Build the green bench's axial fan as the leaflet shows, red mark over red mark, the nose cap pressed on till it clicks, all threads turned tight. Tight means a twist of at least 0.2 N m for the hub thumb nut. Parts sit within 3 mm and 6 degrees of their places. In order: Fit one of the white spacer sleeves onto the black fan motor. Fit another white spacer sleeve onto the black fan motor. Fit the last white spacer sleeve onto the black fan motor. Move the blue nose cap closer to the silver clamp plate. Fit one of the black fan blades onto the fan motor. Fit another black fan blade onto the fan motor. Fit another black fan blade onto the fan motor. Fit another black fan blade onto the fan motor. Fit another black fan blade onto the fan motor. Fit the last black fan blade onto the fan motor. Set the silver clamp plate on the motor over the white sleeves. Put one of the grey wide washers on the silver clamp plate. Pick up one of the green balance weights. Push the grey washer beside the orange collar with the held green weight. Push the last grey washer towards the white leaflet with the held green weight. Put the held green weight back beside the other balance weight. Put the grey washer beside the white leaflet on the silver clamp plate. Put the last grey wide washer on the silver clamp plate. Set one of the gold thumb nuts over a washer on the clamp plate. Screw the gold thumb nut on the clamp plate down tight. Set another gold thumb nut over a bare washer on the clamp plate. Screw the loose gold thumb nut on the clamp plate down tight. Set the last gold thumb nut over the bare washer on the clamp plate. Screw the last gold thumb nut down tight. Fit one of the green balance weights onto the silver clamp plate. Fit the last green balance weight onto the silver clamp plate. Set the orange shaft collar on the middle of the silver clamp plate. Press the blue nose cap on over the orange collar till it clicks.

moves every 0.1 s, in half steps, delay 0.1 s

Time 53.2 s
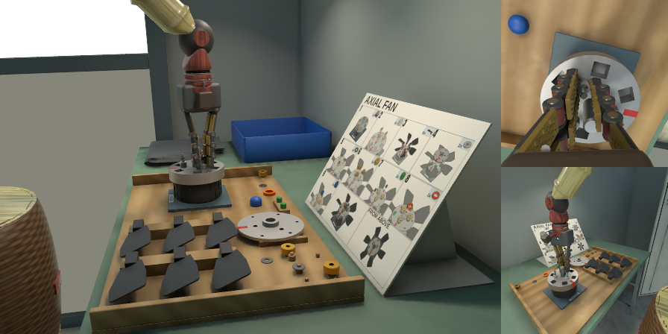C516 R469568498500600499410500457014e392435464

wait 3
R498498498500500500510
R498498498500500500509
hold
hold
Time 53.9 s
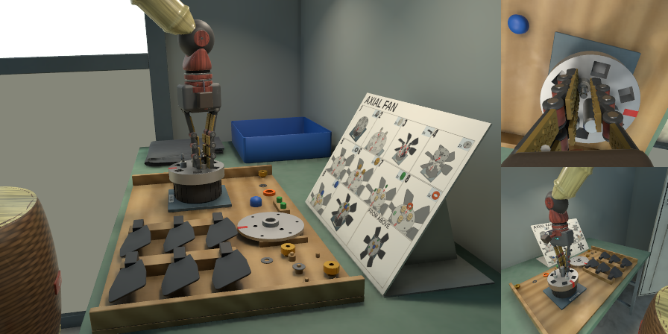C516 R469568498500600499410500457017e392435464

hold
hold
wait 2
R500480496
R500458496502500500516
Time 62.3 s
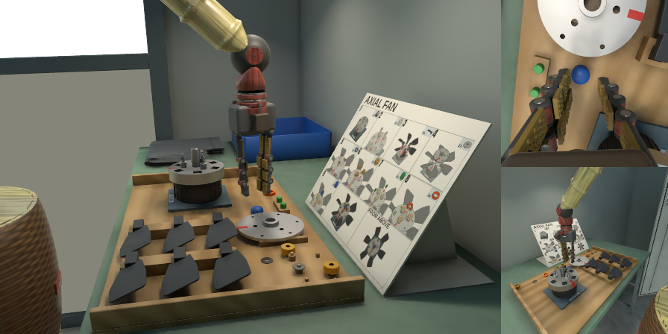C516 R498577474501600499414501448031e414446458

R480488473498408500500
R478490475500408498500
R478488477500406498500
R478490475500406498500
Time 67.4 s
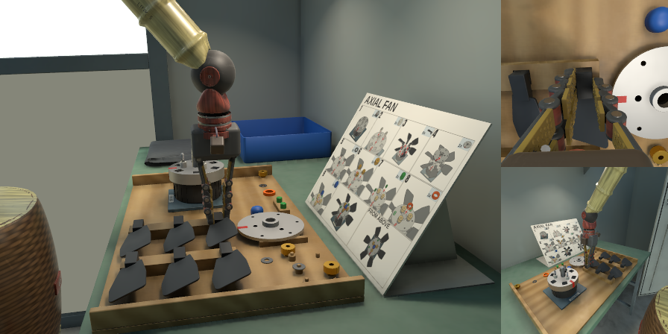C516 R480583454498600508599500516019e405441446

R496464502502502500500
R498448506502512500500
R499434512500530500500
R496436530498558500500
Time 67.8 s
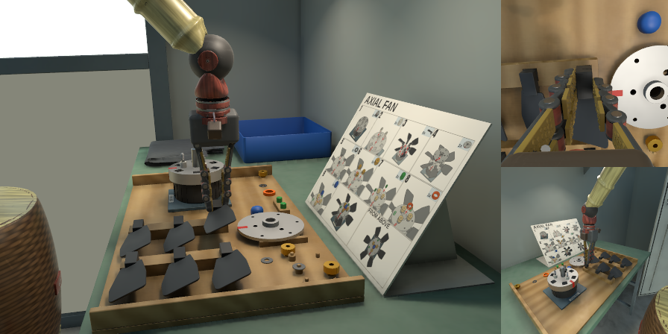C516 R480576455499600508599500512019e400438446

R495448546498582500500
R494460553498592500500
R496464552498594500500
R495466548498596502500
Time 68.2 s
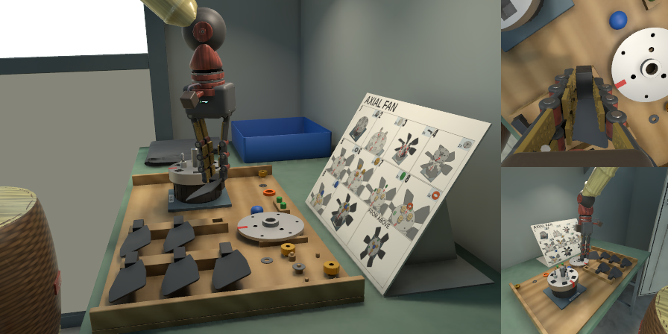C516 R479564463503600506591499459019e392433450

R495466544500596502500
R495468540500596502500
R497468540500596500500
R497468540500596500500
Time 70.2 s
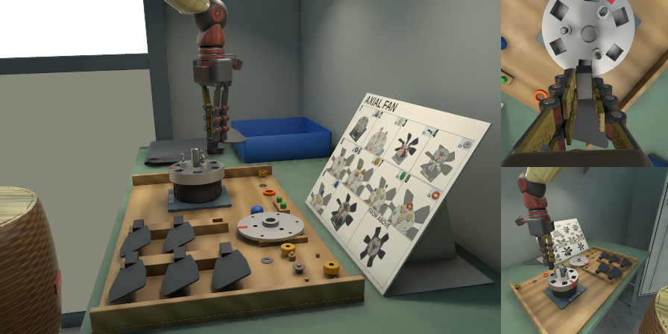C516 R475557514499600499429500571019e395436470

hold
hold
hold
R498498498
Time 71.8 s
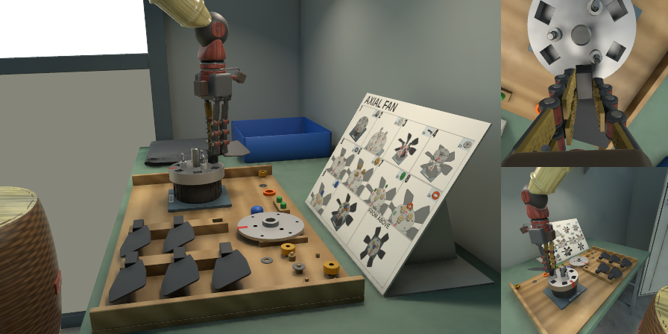C516 R475564514499600500437500577019e397438471

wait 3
R498500498
R498502498
R498504498
hold
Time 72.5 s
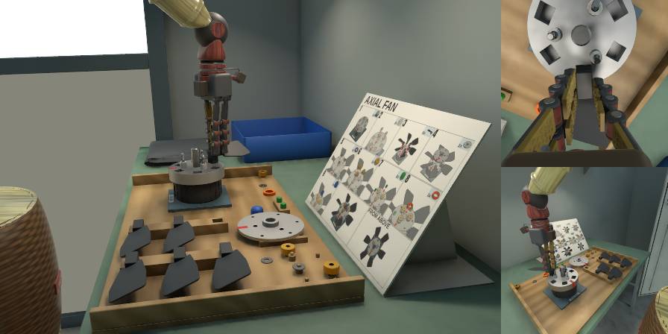C516 R475564514499600500437500577019e397438471

R498498498
R498500498
R498502498
R498504498
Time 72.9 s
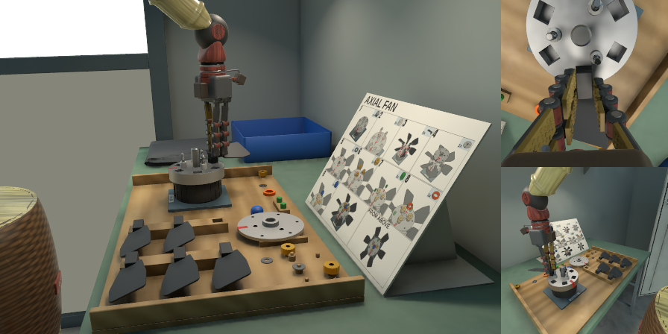C516 R475565514499600500437500577019e398439472

R498504498
R498502498
R498502498
R498502498
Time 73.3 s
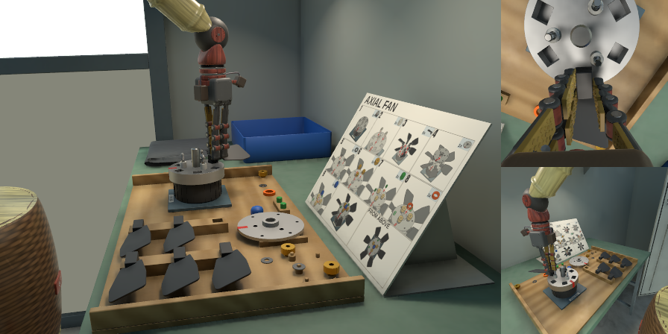C516 R475566514499600499436500577019e398439472

R498504498
R498502500
R498502500
R498502498
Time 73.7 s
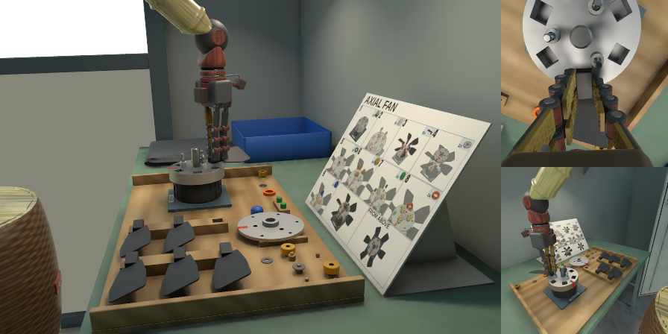C516 R475568514499600499436500577019e399440472

R498504498
hold
hold
R498502500
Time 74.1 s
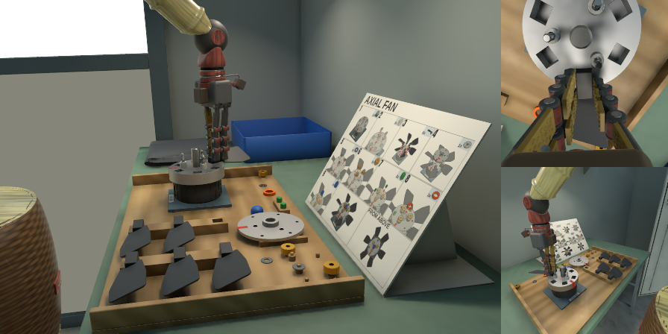C516 R475568514500600500436500577019e399440472

hold
R498502498
R500502498
hold
R498502496
R496502496
hold
R494502498
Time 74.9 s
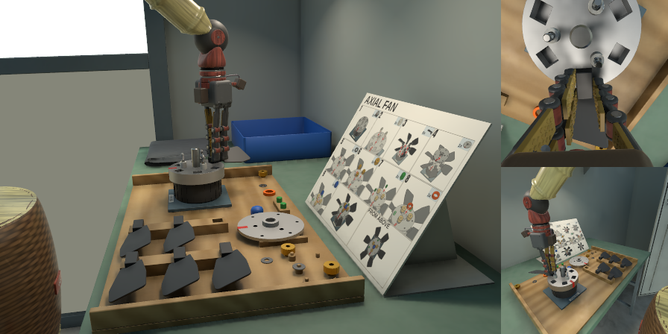C516 R475568514500600500437500577019e399440472

hold
hold
R494502500
R496502502
hold
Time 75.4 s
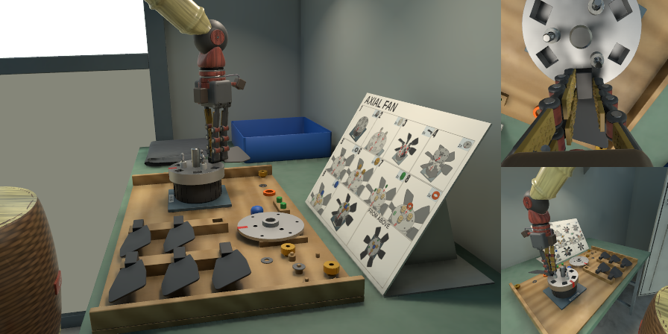C516 R475568514500600499436500577019e399440472

R498504500
R498502502
R500502502
R502502500
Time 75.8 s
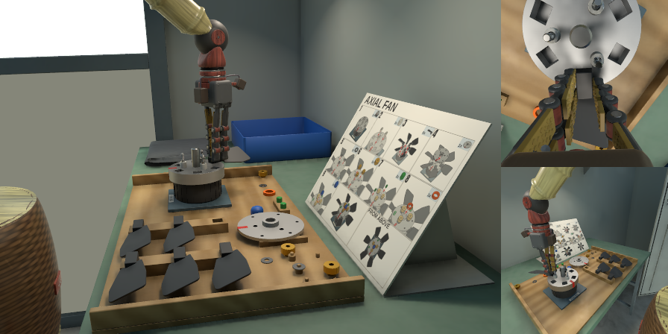C516 R475568514499600499436500577019e399440472

R502502498
hold
hold
R502502494
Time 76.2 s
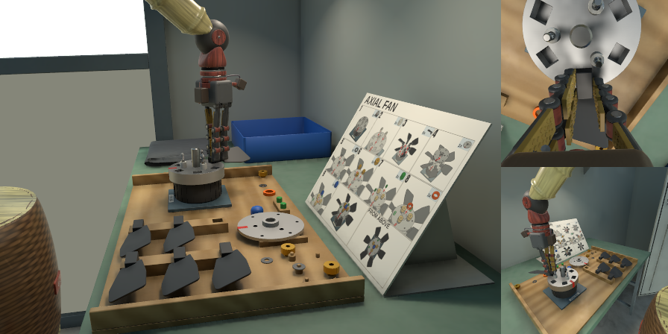C516 R475568514499600499436500577019e400440472

R500502494
hold
R498502494
R495502492
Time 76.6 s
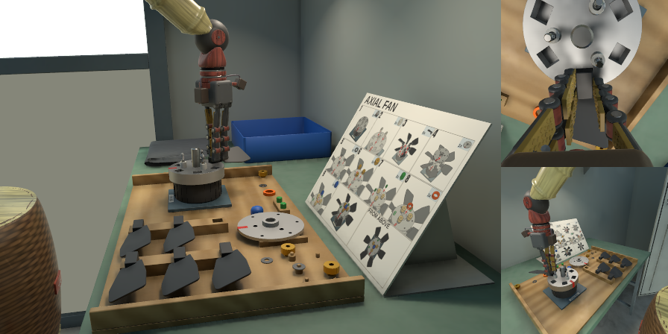C516 R476568514499600500436500577019e399440472

R494502494
R492502495
R492502495
R490502497
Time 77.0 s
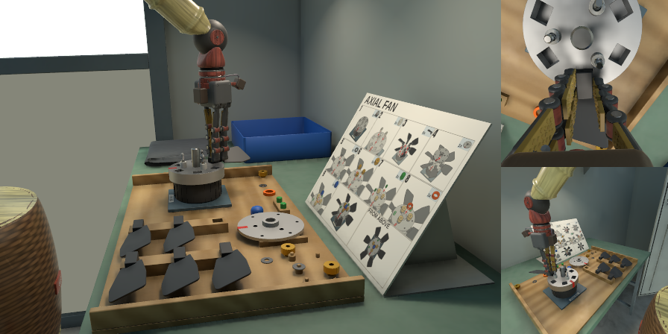C516 R475568514500600500437500577019e398439472

R490504499
R488504499
R490504501
hold
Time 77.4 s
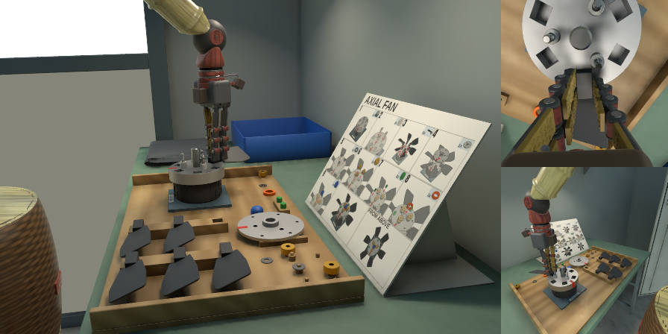C516 R475568514501600500436501577019e398439472

R492504501500500502500
R494504500
R498504498500498502500
R500504496
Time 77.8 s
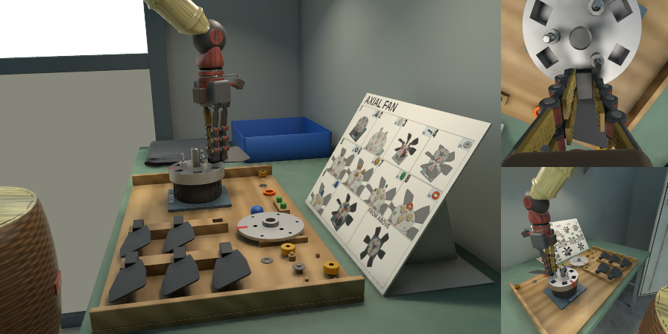C516 R475568514501600499436501577019e398439472

R502504496
R502504494
R502504494
R502502494
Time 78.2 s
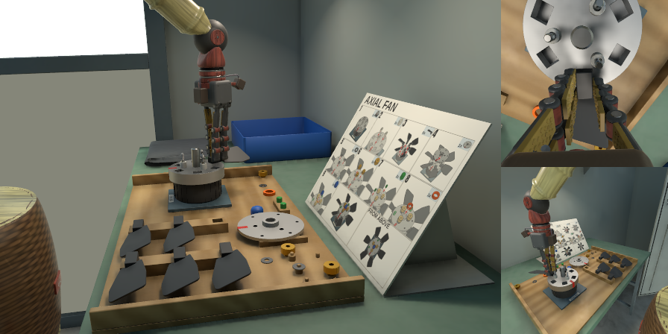C516 R475568514500600500436500576019e399440472

R500502494
R500502494500500500500
R502502496
hold
R504502496
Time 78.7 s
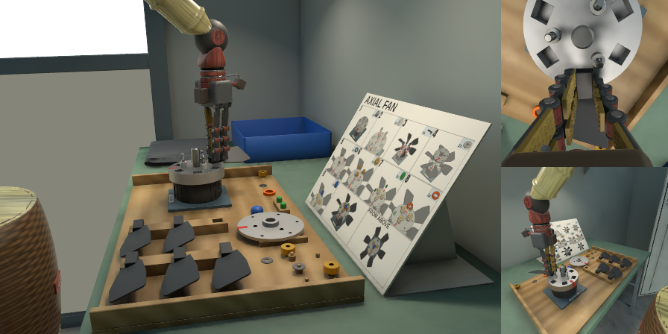C516 R475568514499600500436499577019e399440472

R506502496
R508502497
R500496498500500500500
hold
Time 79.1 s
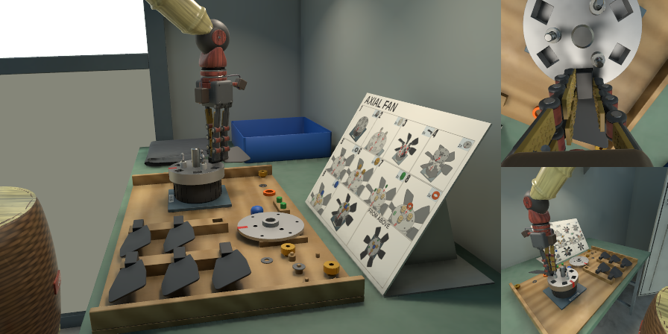C516 R476568514499600500436499577019e400440472

hold
hold
hold
R500498496500500498510
R500498496500500498508
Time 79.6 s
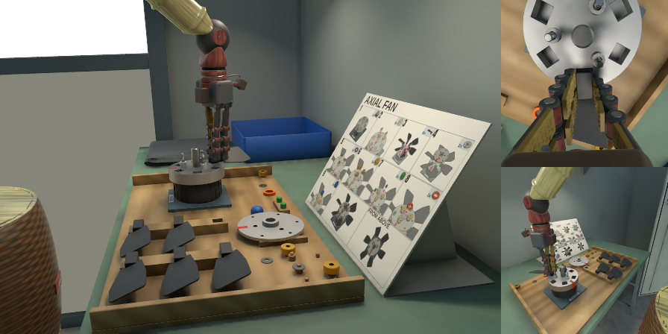C516 R476568514499600500436499577019e399440472

hold
hold
R498496498
hold
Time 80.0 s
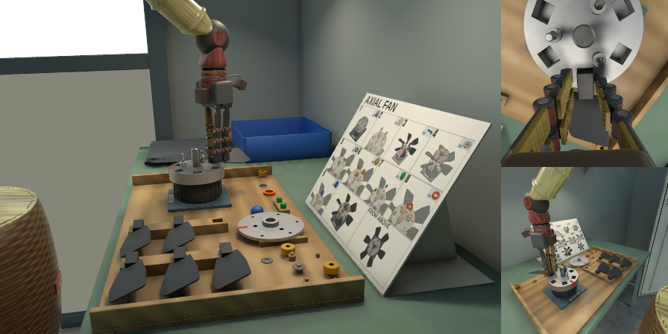C516 R476568513499600500436500577029e399440472

hold
hold
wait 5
R500496496
hold
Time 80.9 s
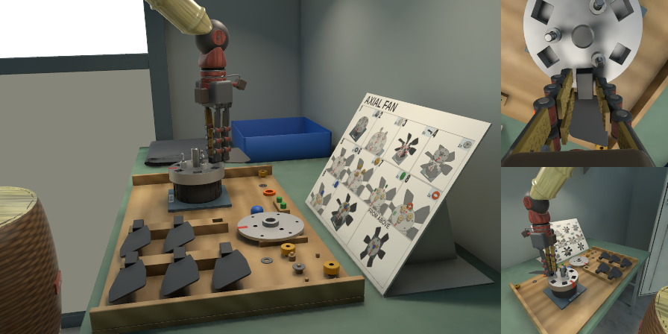C516 R476568514499600500436500577027e399440472

hold
hold
R498476498
R498456496500496500504
R495440484500478500500
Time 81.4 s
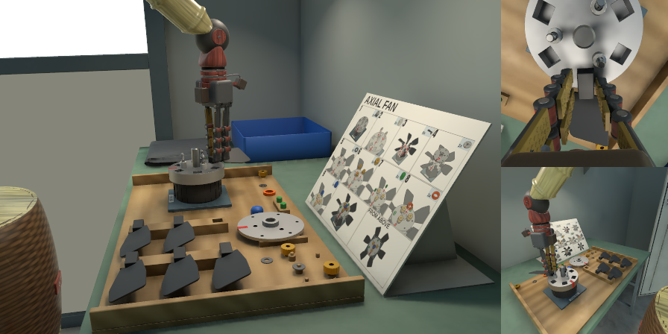C516 R476566513499600500436500577027e398439472

R490440469500456502500
R489456453500432502500
R486480443500414502500
R484494439498406502500
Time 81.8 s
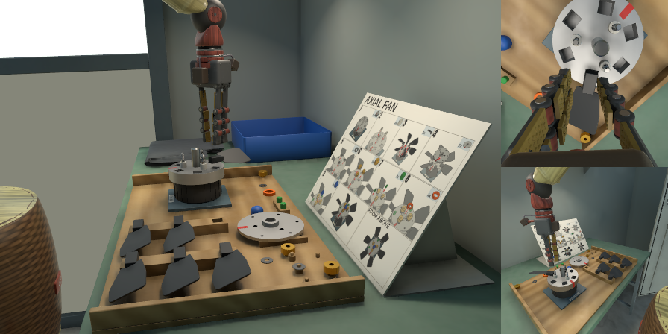C516 R474555506499600499411500546031e392434465

R486494443498404500500
R486496447498404498500
R486500449498406498500
R486506449498406500500
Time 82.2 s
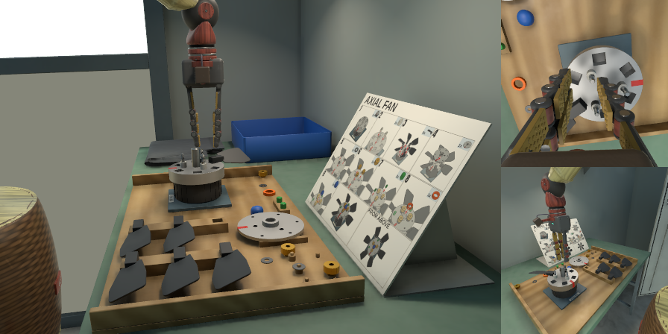C516 R471555494501600498403500477031e386431460

R489508453498404500500
R489510453498404500500
R489510455498406498500
R487512455498406498500
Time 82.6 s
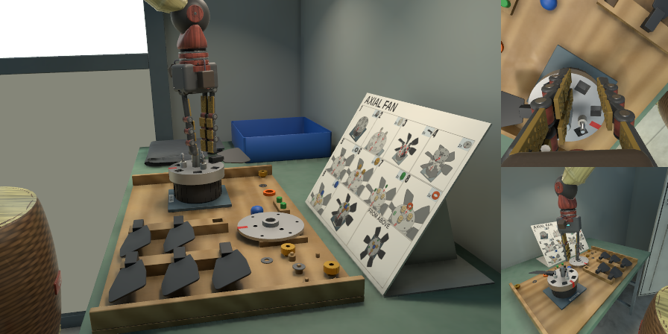C516 R469557484503600498442500419031e383430456

R489512457500404498500
R489512455500404498500
R489514455500406498500
R489512455500406498500
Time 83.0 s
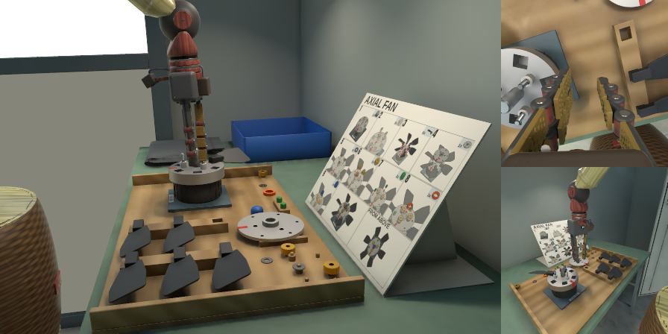C516 R467561475506600501509500400031e380429453

R487514455500404500500
R489514455500404498500
R487516453502406498500
R486514449502406500500
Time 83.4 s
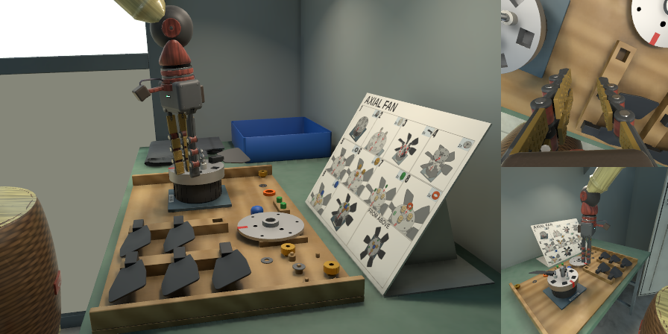C516 R465564467505600504565500424031e380429450

R486516447502404500500
R486522445502404498500
R486528447500410498500
R489534463500436500500
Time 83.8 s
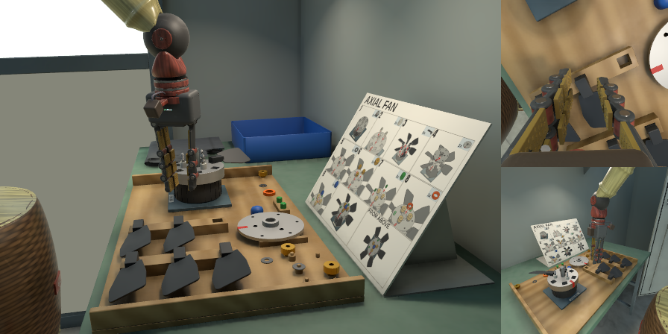C516 R462568455501600509599500485031e382430446

R495534482500466500500
R498522496498486500500
hold
R496496500500500498500
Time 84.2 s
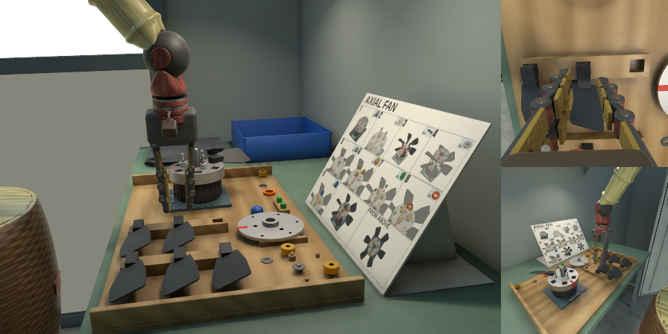C516 R461576450498600508598500517031e387433445

hold
hold
hold
hold
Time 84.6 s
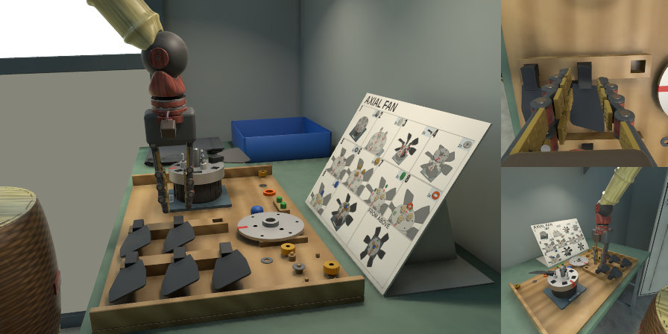C516 R460575450499600508598499517031e386433445

R500498500
R500498502
hold
hold
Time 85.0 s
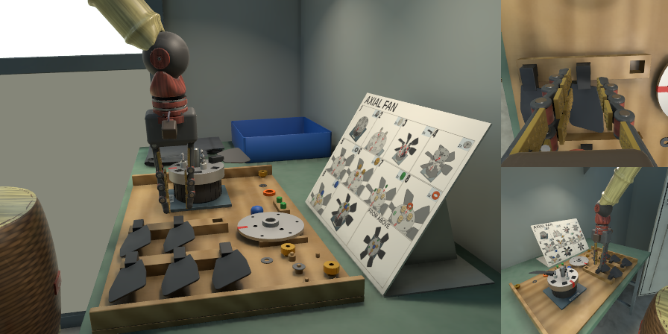C516 R461576451499600508598500517031e387433445

hold
R498514498500500500497
R498534498
R498540500
